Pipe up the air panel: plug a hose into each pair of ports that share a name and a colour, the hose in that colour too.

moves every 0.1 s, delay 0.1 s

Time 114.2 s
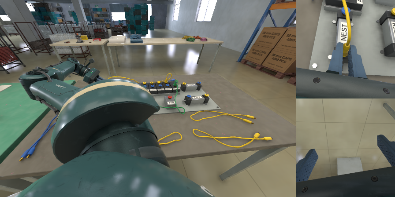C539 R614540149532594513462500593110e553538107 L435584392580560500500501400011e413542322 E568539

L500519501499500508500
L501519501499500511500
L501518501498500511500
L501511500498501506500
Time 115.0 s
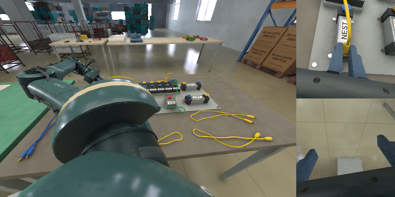C539 R614539149532594513462500593110e554538106 L435584391577563499499499400011e413540321 E568539

hold
hold
hold
L500498500501500498500
L501500500501500498513
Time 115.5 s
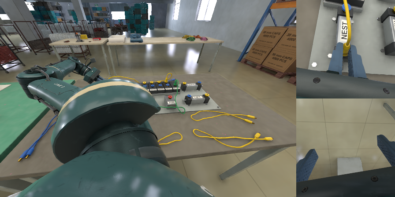C539 R614539149532594513462500593110e554538106 L435584391578563499499500400011e413540320 E568539

hold
hold
L499502500
L499501500
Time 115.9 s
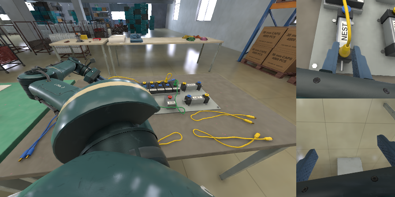C539 R614539149532594513462500593110e553538106 L435584392578562499499500400024e413541321 E568539

L497497500
L495491500
L491485500
L489478500
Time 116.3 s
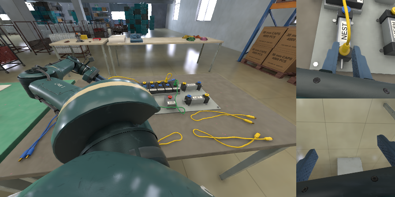C539 R614539149532594513462500593110e553538106 L432580392578562499499500400024e414539321 E568539

L492470500
L497464500
L500461500
L501462500
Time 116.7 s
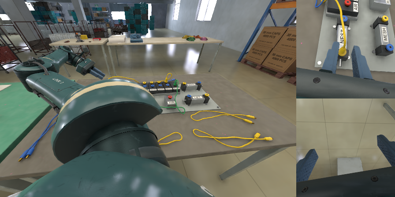C539 R614539149532594513462500593110e553538106 L430565392578562499499500400024e415533322 E568539

L501468500
L500476500
L500486500
hold
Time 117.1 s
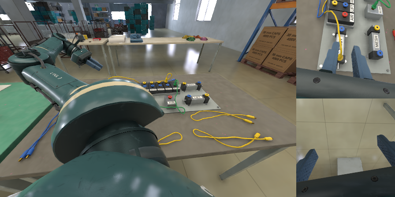C539 R614539149532594513462500593110e553538106 L430554392578562499499500400024e416528323 E568539

hold
hold
hold
B501500499
B508500495
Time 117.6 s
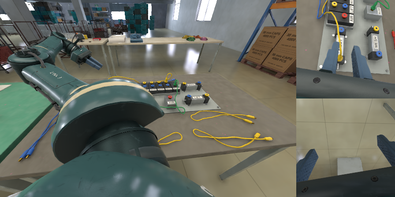C539 R614539149532594513462500593110e554538106 L431554392578562499499500400024e416528323 E568539

B520499488
B534498479
B545497471
B554496466
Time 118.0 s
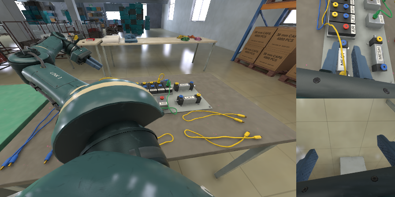C539 R614539149532594513462500593110e554538106 L431554392579562499499500400024e416528323 E568539

B559495462
B561495462
B559495463
B552496467
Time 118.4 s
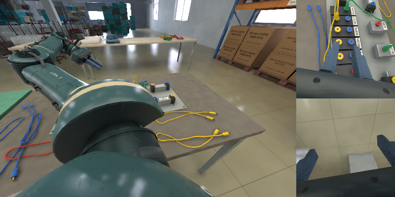C539 R614539149532594513462500593110e553538106 L431554392578562499499500400024e415528323 E568539

B543497472
B532498479
B518499488
hold
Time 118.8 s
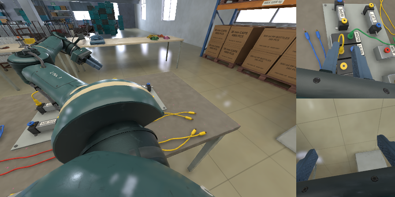C539 R614539149532594513462500593110e553538106 L430554392578562499499500400024e415528323 E568539

hold
hold
hold
hold
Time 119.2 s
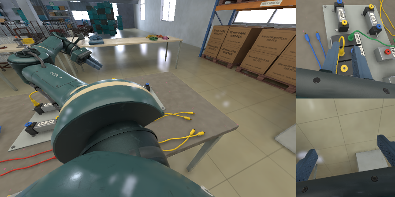C539 R614539149532594513462500593110e553538106 L430554392578562499499500400024e416528323 E568539

hold
L502501503500501505497
L504502506500502511497
L506503509500504515500
L506503510501505516500
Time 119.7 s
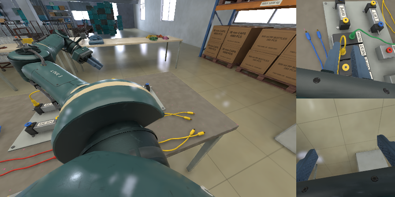C539 R614539149532594513462500593110e553538106 L432555393571570498497500400021e418524325 E568539

L507503511502507517500
L507503512502508517500
L508503513502509516500
L508503512502510515500
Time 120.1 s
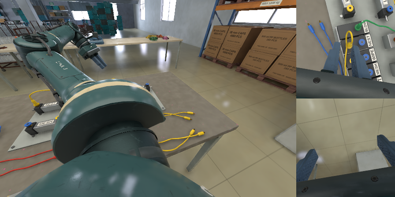C539 R614539149532594513462500593110e553538106 L435556399551586493486501401021e423517330 E568539

L508503512503512514500
L507502512503513513500
L507502512504513512500
L507503512504514511500
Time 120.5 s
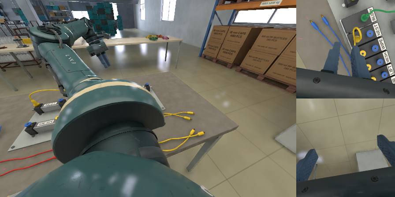C539 R614539149532594513462500593110e553538106 L438557404530595490468500405021e430514336 E568539

L507503512504515510500
L507503512505516509500
L507502511505516508500
L506501510505516507500e508494504
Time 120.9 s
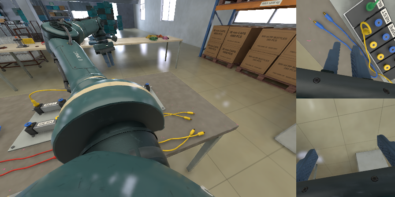C539 R614539149532594513462500593110e553538106 L441559409513599492447500415021e434512339 E568539

L506502510505516506500
L506502509505517506500
L506502509505517505500
L506502509505517504500
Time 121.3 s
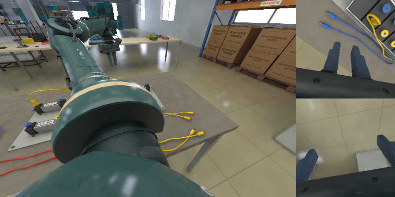C539 R614539149532594513462500593110e553538106 L444559413502600497427500431021e437511340 E568539

L506502508505518503500
L505502508505518503500
L504502508505518503500
L504503507505517502500
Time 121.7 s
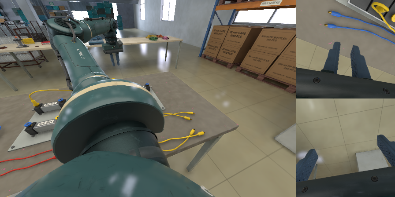C539 R614539149532594513462500593110e553538106 L446560417497600505412500453021e436511340 E568539

L504504507504518501500
L504504506504518501500
L504505506504518501500
L504505505504518501500
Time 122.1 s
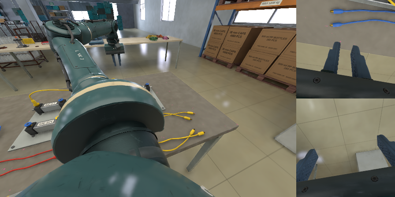C539 R614539149532594513462500593110e553538106 L448562420497599512402500479021e434513339 E568539

L504507505503518500500
L503508505503518500500
L503508505503518500500
L503508504503519500500e497503499
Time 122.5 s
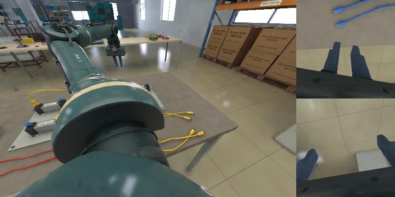C539 R614539149532594513462500593110e553538106 L450565422501598518400500506021e433515339 E568539

L503509504503519499500
L502510504502518499500
L503511504502518499500
L502512503502519499500
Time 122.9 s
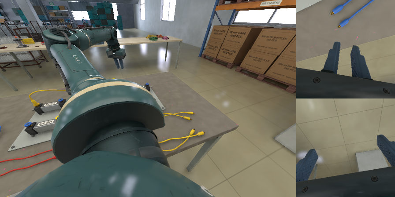C539 R614539149532594513462500593110e553538106 L451569424507598520406500533021e431518339 E568539

L502511502502519499500
L502512502501518499500
L502513502501518499500
L501514502501519499500
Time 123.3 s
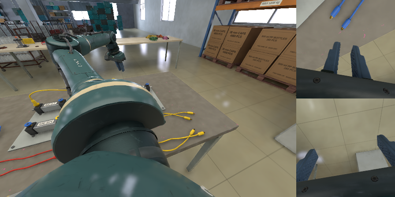C539 R614539149532594513462500593110e553538106 L452574425515597520419501558021e431523340 E568539

L501513502501518500500
L502514501501519500500
L501515501501519499500
L500515501500518499500
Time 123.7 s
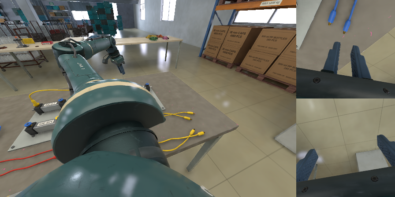C539 R614539149532594513462500593110e553538106 L452580425521596516439500579021e432527342 E568539

L500515500500517499500
L501514500500516500500
L500512500500515500500
L500510500500512500500
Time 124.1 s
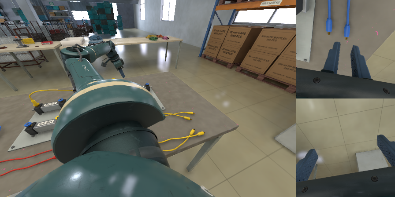C539 R614539149532594513462500593110e553538106 L453587426525596510460500592021e435531345 E568539

L500506500501507500500
hold
L500500500500500500500
hold
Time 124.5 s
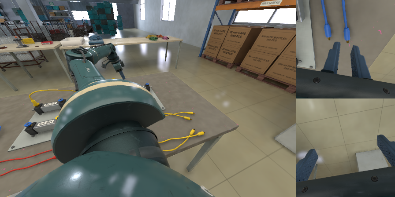C539 R614539149532594513462500593110e553538106 L453589426526596509469500595021e435532346 E568539

hold
hold
hold
L499500500
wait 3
L500502499501499496504
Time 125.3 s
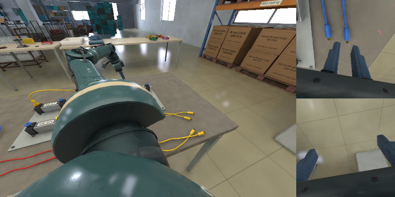C539 R614539149532594513462500593110e553538106 L452589426526596509469500595021e435532346 E568539

L500504499503498492500
L499505500505497489500
L500506499506496487500
L500508499506496485500
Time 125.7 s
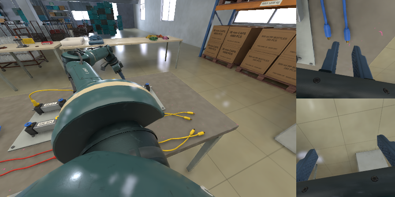C539 R614539149532594513462500593110e553538106 L452591425538591515465499594025e430535342 E568539

L501508500506496485500
L501508500506496485500
L501507500506496486500
L500508500505497488500
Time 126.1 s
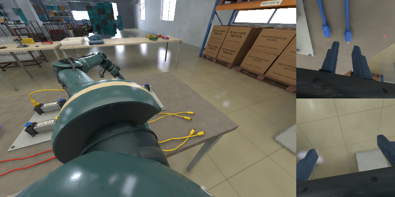C539 R614539149532594513462500593110e553538106 L453594425556579525459499591025e424542336 E568539

L500510500504498491500
L500512500502499495500
L500512500
L501510501500500500500
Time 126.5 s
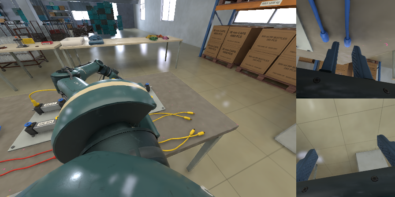C539 R614539149532594513462500593110e553538106 L453599425564571530457500590025e424547335 E568539

L502507501
hold
L501501500
L501501500500500500475
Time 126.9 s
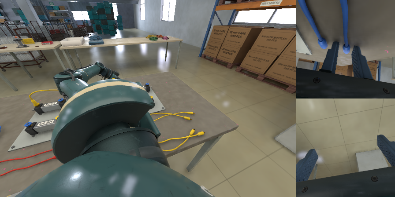C539 R614539149532594513462500593110e553538106 L453601425564571531457500590025e424548335 E568539

hold
hold
hold
hold
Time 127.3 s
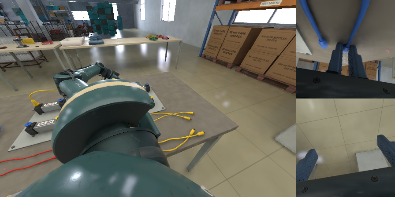C539 R614539149532594513462500593110e553538106 L453601425564570531457500590011e424548335 E568539

hold
hold
hold
L500488501
L500473500e496485498
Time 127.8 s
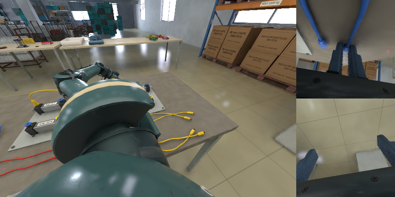C539 R614539149532594513462500593110e553538106 L453601425564570531457500590011e423548335 E568539

L499460498e494478495
L498453496499500501500
L497451494497500506500
L495452492494500511500
